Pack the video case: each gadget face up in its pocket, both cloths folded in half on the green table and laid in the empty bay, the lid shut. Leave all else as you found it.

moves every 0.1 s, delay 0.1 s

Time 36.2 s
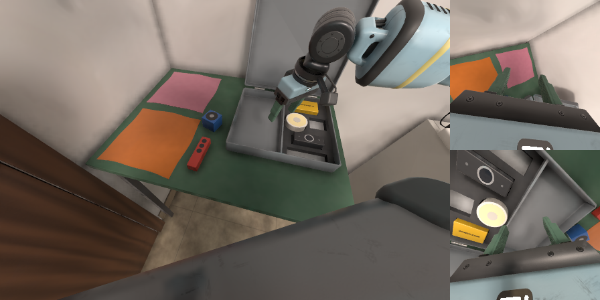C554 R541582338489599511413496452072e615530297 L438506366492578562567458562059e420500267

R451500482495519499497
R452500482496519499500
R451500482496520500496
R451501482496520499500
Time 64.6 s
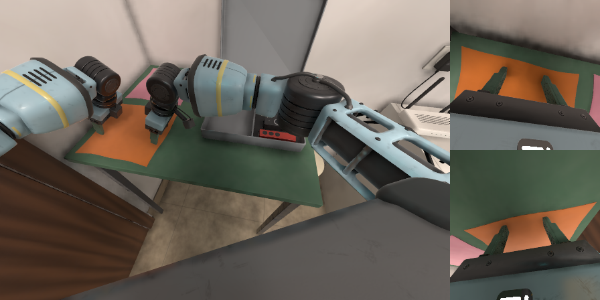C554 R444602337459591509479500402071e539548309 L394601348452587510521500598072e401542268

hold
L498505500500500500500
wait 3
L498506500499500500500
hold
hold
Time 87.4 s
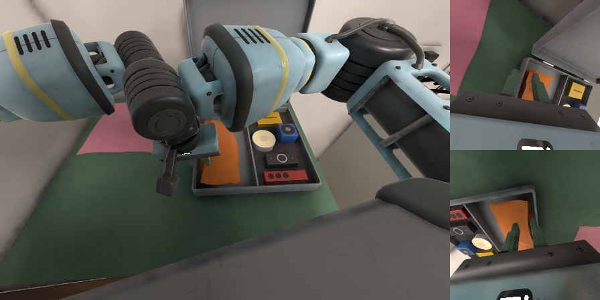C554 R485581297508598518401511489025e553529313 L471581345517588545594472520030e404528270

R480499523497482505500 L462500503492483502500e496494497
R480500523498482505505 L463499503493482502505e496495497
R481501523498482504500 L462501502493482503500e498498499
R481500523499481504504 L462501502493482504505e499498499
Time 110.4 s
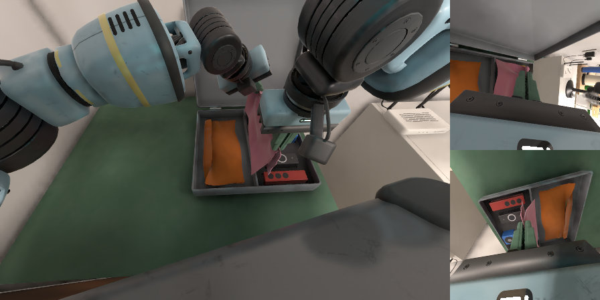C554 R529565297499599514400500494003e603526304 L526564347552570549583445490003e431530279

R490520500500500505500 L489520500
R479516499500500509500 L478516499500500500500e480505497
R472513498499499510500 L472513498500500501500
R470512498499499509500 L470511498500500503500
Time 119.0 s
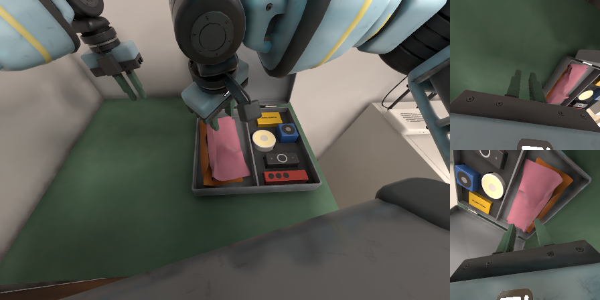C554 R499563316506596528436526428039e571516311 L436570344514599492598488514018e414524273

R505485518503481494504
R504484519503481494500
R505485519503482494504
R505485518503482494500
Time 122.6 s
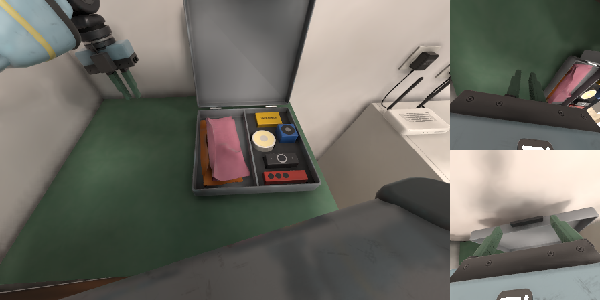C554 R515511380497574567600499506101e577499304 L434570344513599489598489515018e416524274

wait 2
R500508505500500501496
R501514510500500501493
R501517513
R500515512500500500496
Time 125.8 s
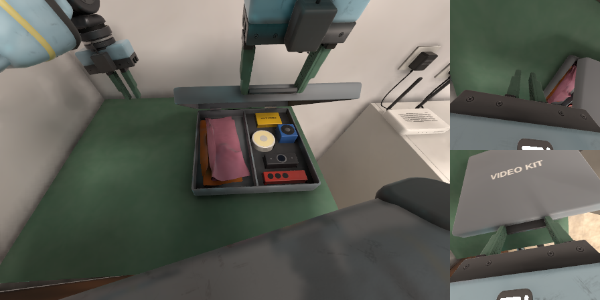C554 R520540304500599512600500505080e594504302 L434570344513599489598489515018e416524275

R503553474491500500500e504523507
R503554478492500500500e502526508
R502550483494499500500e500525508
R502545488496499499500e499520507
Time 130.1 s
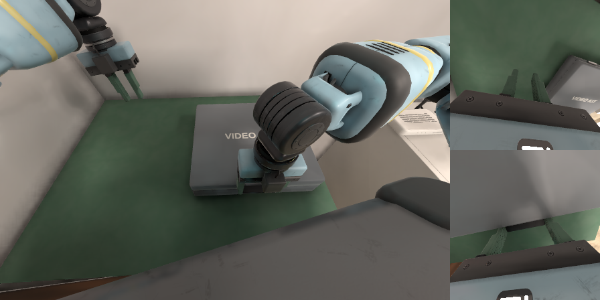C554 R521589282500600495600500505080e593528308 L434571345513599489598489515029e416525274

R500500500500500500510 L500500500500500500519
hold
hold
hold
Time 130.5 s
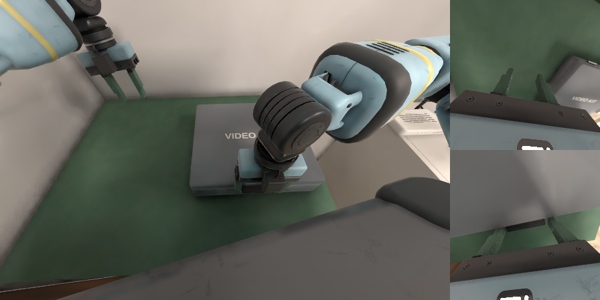C554 R521589282500600495600500505090e593528309 L434571345513599489598489515048e416525274

R500500500500500500507 L500500500500500500520
hold
hold
hold
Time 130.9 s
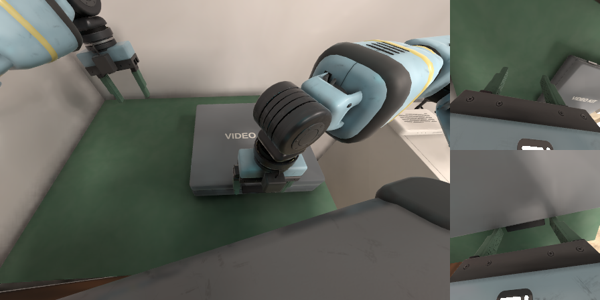C554 R521589282500600495600500505097e593528309 L434571345513599489598489515068e416525274

R500498500 L500500500500500500520
R500490501
R500480503 L500500500500500500515
R500471506
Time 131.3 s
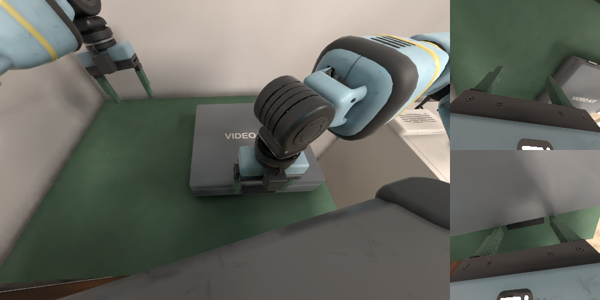C554 R521586282500600495600500505097e594527308 L434571345513599489598489515095e416525274

R500465509501500500500
R500461511502500500500e503478494
R499461512e503478494
R499468510501500500500e501483495
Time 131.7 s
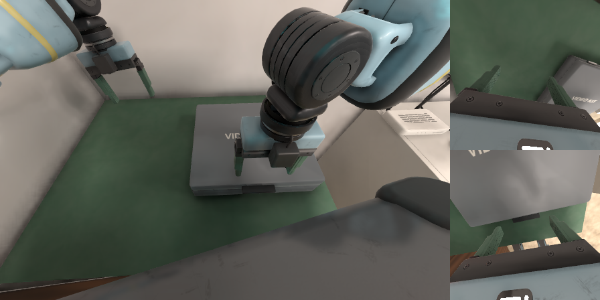C554 R521570286500600497600500505097e595519306 L434571345513599489598489515097e416525274

R499478507
R500490504
R500497501
hold
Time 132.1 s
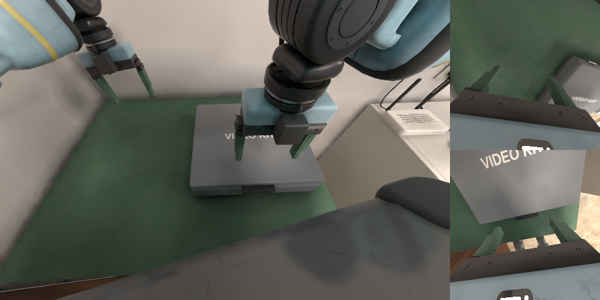C554 R520562289500600497600500505097e596514305 L434571345513599489598489515097e416525274

hold
hold
hold
hold
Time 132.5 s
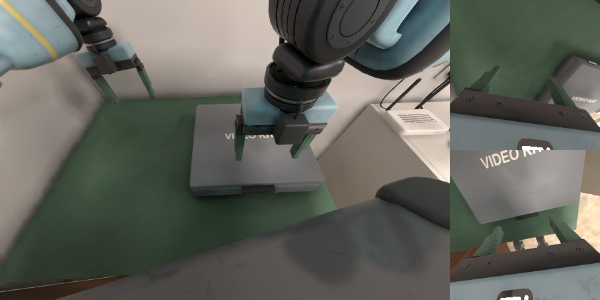C554 R520562289500600497600500505097e596514305 L434571345513599489598489515097e416525274

hold
hold
hold
hold
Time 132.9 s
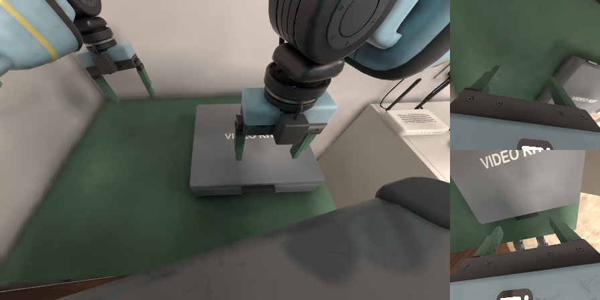C554 R520562289500600497600500505097e596514305 L434571345513599489598489515097e416525274

done
